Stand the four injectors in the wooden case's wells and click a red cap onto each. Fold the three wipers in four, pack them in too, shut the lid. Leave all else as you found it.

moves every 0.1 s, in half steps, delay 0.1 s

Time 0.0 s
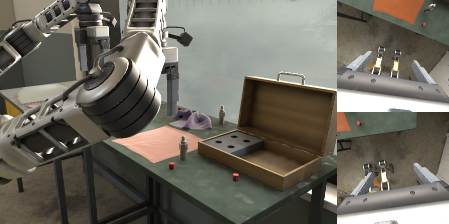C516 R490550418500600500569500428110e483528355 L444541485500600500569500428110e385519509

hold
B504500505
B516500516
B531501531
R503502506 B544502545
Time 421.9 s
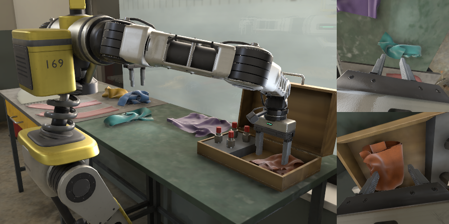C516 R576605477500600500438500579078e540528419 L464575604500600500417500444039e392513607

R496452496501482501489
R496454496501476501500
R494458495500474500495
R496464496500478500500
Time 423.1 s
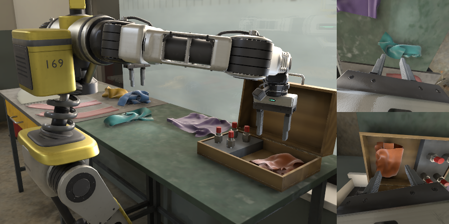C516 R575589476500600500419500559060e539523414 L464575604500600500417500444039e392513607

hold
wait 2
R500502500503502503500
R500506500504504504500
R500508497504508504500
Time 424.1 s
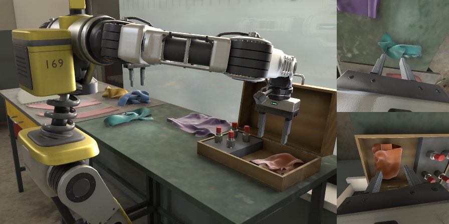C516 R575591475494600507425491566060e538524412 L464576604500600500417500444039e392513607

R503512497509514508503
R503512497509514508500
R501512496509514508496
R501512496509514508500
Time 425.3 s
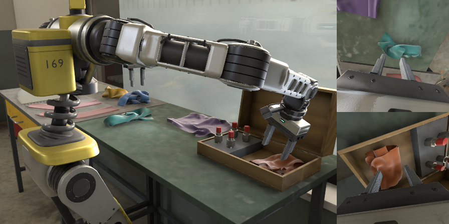C516 R576601473482594529451466580059e536528410 L464575604500600500417500444039e392513607

R500536500
R500528500500500500500
R500520500
R500510500
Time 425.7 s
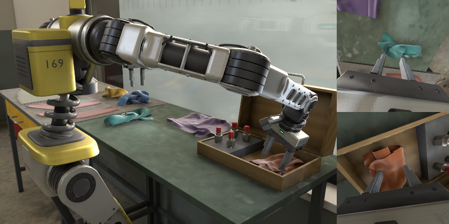C516 R576608473482594530452465580058e536530411 L464576604500600500417500444039e392513607

hold
hold
R497506500493500496500
R497510500487500493500
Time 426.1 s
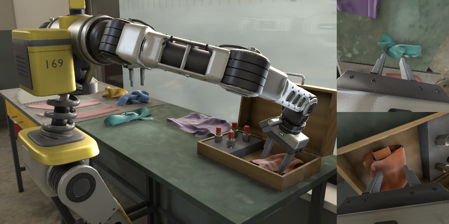C516 R576609473484595528451468581058e536530412 L464575604500600500417500444039e392513607

R499510501484500491500
R499510501481500488500
R499512501478500488500e508492515
R499512501480500489500
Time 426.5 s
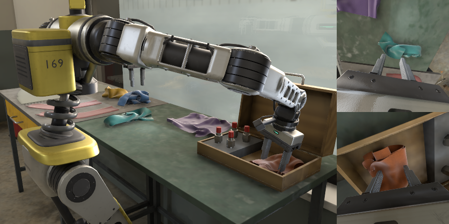C516 R576611473492599514449483585058e538529414 L464575604500600500417500444039e392513607

R499512499483500489500
R499510499484500491500
R499508499487500493500
R500508500491500495500
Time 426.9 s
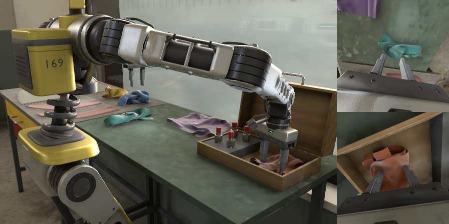C516 R576612473499600502448497586058e539529417 L464576604500600500417500444039e392513607

hold
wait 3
R499506499
R499508499499500501504
R499508501
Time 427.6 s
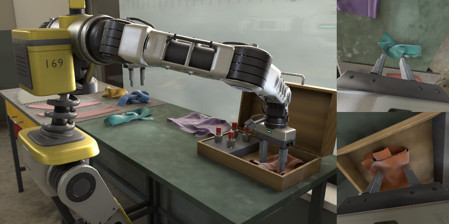C516 R576612473500600500448500586058e539529418 L464575604500600500417500444039e392513607

R497508503501500501507
R496510504501500501500
R496510504501500501505
R495508506
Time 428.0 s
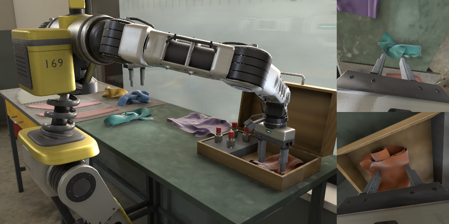C516 R575612474500600500449500586072e540529418 L464575604500600500417500444039e392513606

R496508504501500501505
R495510506
R495510506503500503505
R495508506
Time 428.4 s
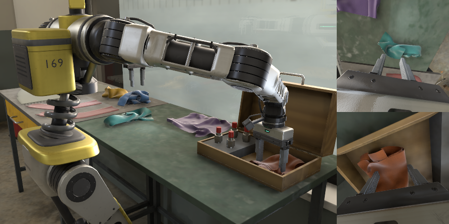C516 R575612475501600500449501586083e540530419 L464575604500600500417500444039e392513606

R493508505502498504504
R493508507
R495508506503500503503
R495508506
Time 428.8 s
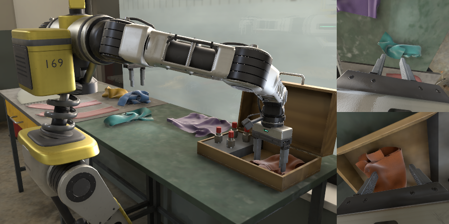C516 R574612476500600499448501586090e540530419 L464575604500600500417500444039e392513607

hold
R494508503
hold
hold
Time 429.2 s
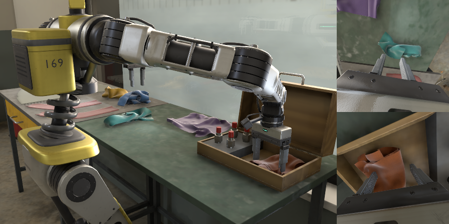C516 R574612476501600499449501586090e540530419 L464575604500600500417500444039e392513606

hold
R499492501501500501500
R496480502
R497464500503500503500
R499452499503498503496
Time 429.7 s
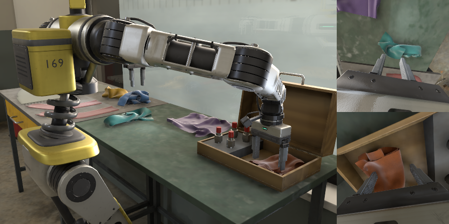C516 R573610477500600500449500586090e540528418 L464576604500600500417500444039e392513607

R500448500501490501500
R499452499500480500494
R497456497500474500500
R497460497500474500496
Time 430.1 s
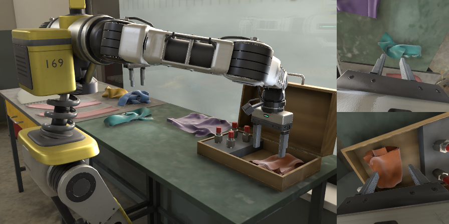C516 R573599476500600501440499580082e539525415 L464575604500600500417500444039e392513607

R498460496500474500500
R496460496501474501496
R497460497501474501500
R497462497500476500497
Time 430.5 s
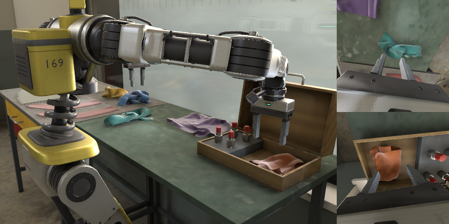C516 R572590475499600501425499566074e538522413 L464575604500600500417500444039e392513607

R497466497500478500500
R497472497500482500500
R499480499499486501500
R500486500500490500500
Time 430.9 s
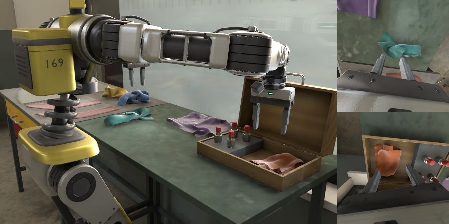C516 R572583475499600501416499554071e538520412 L464575604500600500417500444039e392513607

R500492500
R499498499500500500503
hold
R500502500500500500496
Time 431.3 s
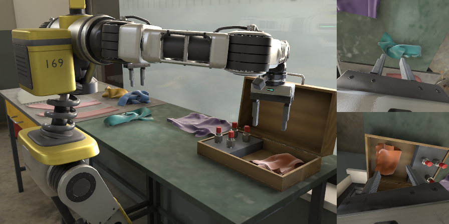C516 R572581475499600501414499551074e538520411 L464575604500600500417500444039e392513607

hold
hold
hold
hold
R501504499499504501500
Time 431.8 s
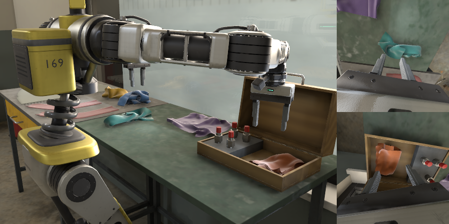C516 R572582475499600501414499551070e538520411 L464575604500600500417500444039e392513607

R503510500499508501497
R504516498500512500507
R504520498500514500497
R506524497499518499500
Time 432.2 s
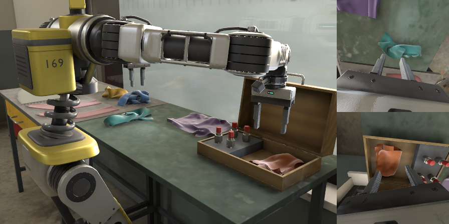C516 R572585474499600501419498558064e538521412 L464575604500600500417500444039e392513607

R506526497499520499497
R506526497500520500500
R507526498500520500497
R508526497500520500500
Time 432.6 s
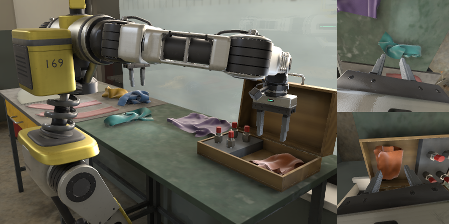C516 R574591474499600500430499571058e538523413 L464575604500600500417500444039e392513607

R507526495500520500497
R506526497500520497500
R507528495499520499500
R507528495500520500500
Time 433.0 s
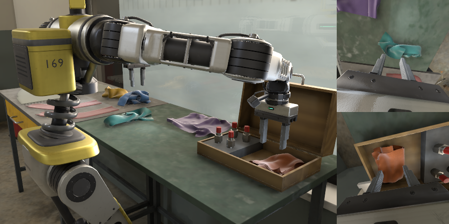C516 R576597473500600500442500581055e538525414 L464575604500600500417500444039e392513607

R506530497500518500500e502502504
R504538498500512500500
R503544500500506500503
R499546499
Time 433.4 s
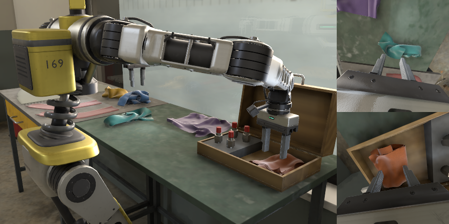C516 R576605473499600500448500586058e539527416 L464576604500600500417500444039e392513607

R499540499500502500494
R500530500
R501522501
R500512500
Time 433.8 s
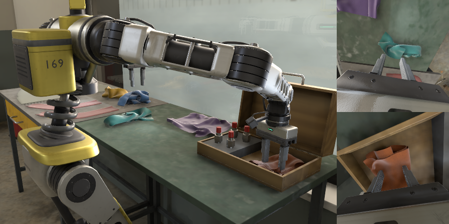C516 R576612473499600500449500586052e539529417 L464575604500600500417500444039e392513607

hold
hold
R500502500
R500506500
R500510500
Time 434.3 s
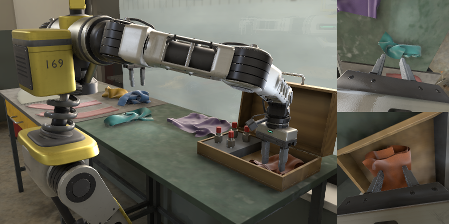C516 R576612473500600500449500586052e539529417 L464575604500600500417500444039e392513607

R500512500
hold
R497512503
R495512506
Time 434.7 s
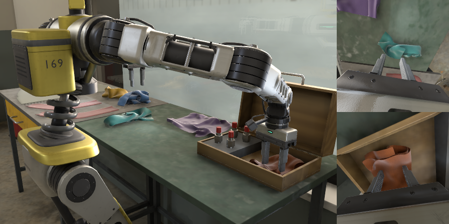C516 R576612473500600499449501586052e539530418 L464575604500600500417500444039e392513607

R490510510
R488510513501498501500
R486510515
R486510515
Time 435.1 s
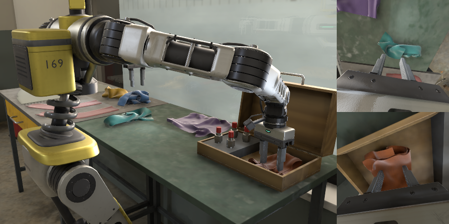C516 R575612475501600499449501586052e540530418 L464576604500600500417500444039e392513606

R485510513
R485510513
R485510513
R486510515
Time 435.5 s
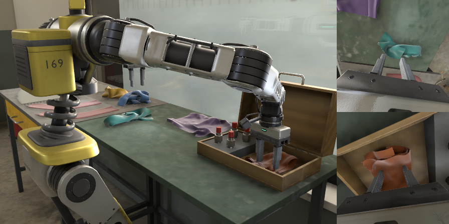C516 R573612478501600500449501586052e540530419 L464575604500600500417500444039e392513607

R488510513
R488510510
R490510507
hold
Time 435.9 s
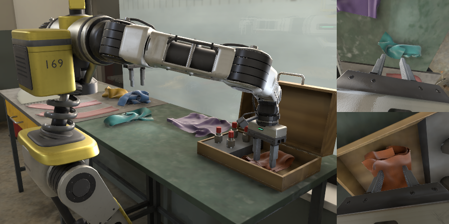C516 R571612479501600499449501586052e540530420 L464575604500600500417500444039e392513607

hold
R499494501
R496484502
R499472499
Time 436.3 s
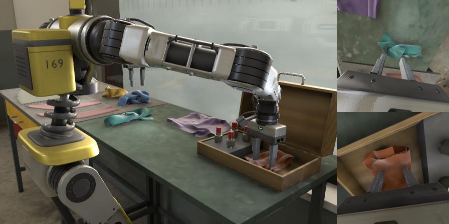C516 R571611480500600500448500586052e540530420 L464576604500600500417500444039e392513607

R503460494501500501495
R514460485509500505496
R523466475516500509492
R527472468517500511500
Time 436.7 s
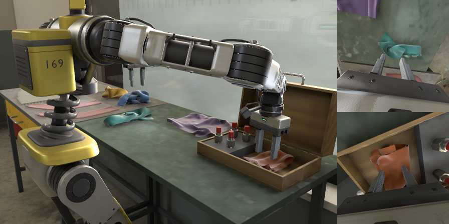C516 R574602475495600508449491585044e539527415 L464575604500600500417500444039e392513607

R527476465517500513493
R526480469516500512500
R522484474514500508500
R515488481509500505500
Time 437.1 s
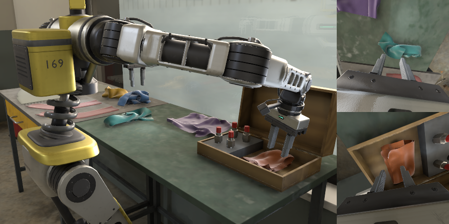C516 R579598470488598518450478584041e536526410 L464575604500600500417500444039e392513607

R509492487507500504500
R505496494
R503498497501500501503
hold
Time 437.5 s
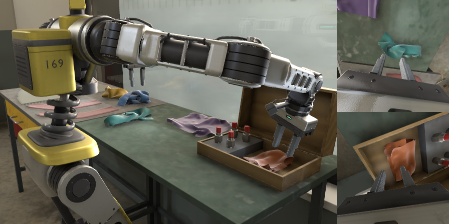C516 R580597468486597522450474583044e536525409 L464575604500600500417500444039e392513607

R500500500500500500496
hold
R500502500
hold
hold
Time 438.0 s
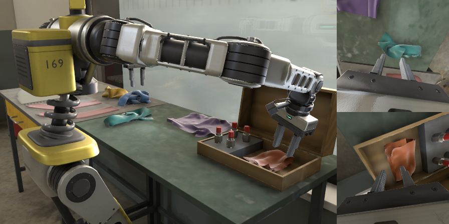C516 R580597468486597522450475583040e536525409 L464575604500600500417500444039e392513607

hold
R499504501497498497500
R496508504494498497505
R496510507493496496500
R495514509493494493500
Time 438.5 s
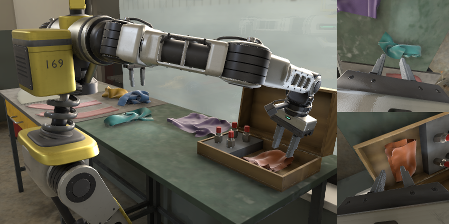C516 R580598468487597519449478583045e536526410 L464575604500600500417500444039e392513607

R493518510493492493500
R492520509490492493500
R492520509488492492500
R493520510490492493500
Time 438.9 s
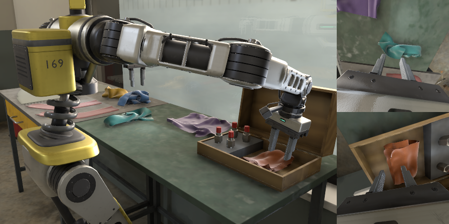C516 R578602470492599511443486581045e538527413 L464575604500600500417500444039e392513607

R495524509491494495500
R496530504494496495500
R497532503
R500530500
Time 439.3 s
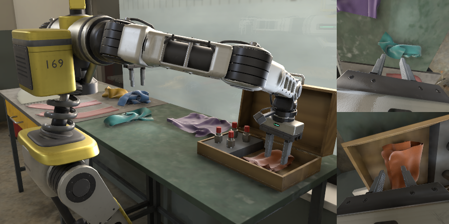C516 R577608472496600505439493579045e538529415 L464576604500600500417500444039e392513607

R500524500
R500516500
R500508500
hold
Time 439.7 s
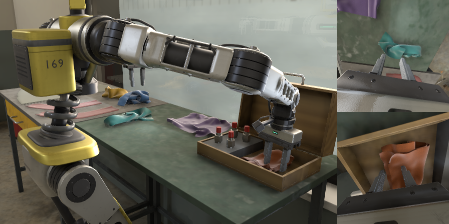C516 R577612472496600505439493579045e539530416 L464575604500600500417500444039e392513607

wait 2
R500504500
R500506500
R500510500
R500510500499500501496
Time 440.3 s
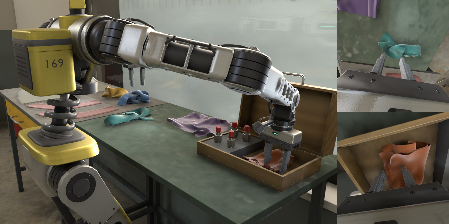C516 R577613472496600506439493579045e539531416 L464575604500600500417500444039e392513607

R499510501
R497510503500500500493
R496510504
R496510502501500501496
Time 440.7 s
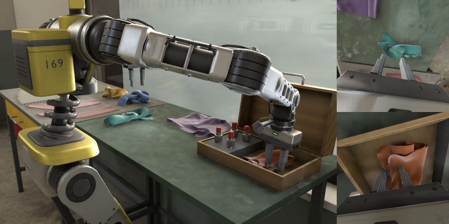C516 R577613473495600507439492579034e539531416 L464576604500600500417500444039e392513606

R494508503
R494508503500500503494
R495510506
R494510503501500501495
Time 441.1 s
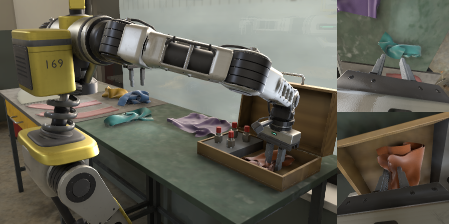C516 R576613474494599508440490579025e539531417 L464576604500600500417500444039e392513607

R494508503503500503500
R494510503503500506495
R493508505503498506500
R494508503504498504494
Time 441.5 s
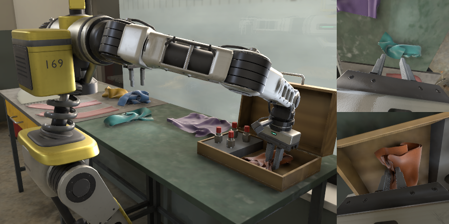C516 R576613474492599511440486579016e539531416 L464575604500600500417500444039e392513607

R493508505506500505500
R493508505506500505497
R494508503504500504500
R496508502502500504500
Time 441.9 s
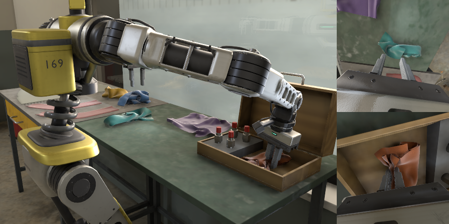C516 R575613475489598515440481578011e538532416 L464575604500600500417500444039e392513607

hold
hold
hold
R496508502500500500496
hold
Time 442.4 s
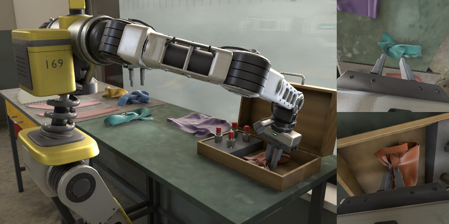C516 R575613476488598516441480578011e538532416 L464575604500600500417500444039e392513607

R496510502
hold
R494510500
hold
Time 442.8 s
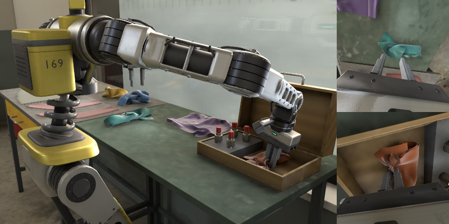C516 R575612476488598516441480578008e538532416 L464575604500600500417500444039e392513607

hold
hold
R496502499
R494492500
R494480503499498501500
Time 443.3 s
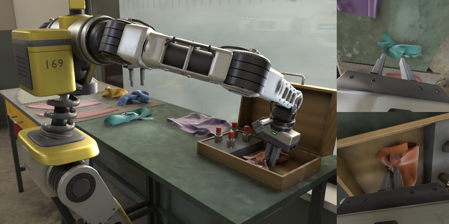C516 R574611476488598516441480578007e538531415 L464576604500600500417500444039e392513607

R496468504
R497460506
R496456507499500501490
R493454510
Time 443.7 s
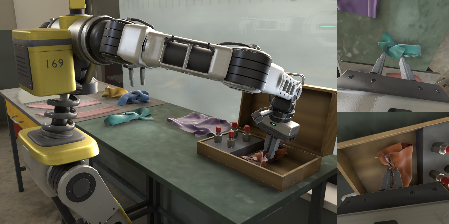C516 R573603477487598515440480578005e538529414 L464575604500600500417500444039e392513607

R492454512
R491456513
R489456515
R489456515
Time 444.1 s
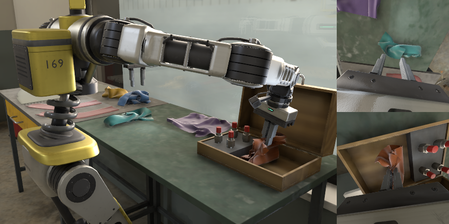C516 R571593480487598515440480578005e538526414 L464575604500600500417500444039e392513607

R489458515501500501500
R491464513
R493470510
R495476509
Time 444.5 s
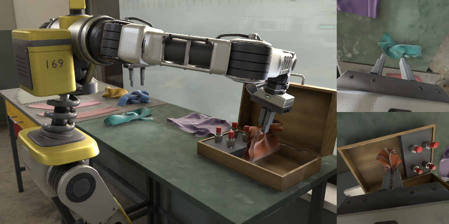C516 R569585483486598516440479577005e538524414 L464575604500600500417500444039e392513607

R496482507
hold
hold
hold
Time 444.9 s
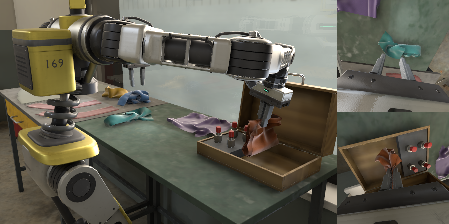C516 R569583484486598516440479577005e539523414 L464575604500600500417500444039e392513607

hold
hold
hold
hold
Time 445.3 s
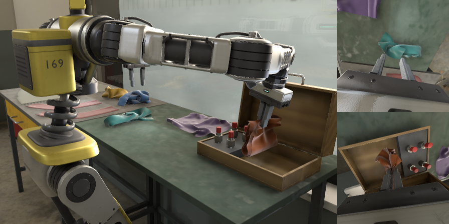C516 R569583484486598516440479577005e539523414 L464575604500600500417500444039e392513607

hold
hold
hold
hold
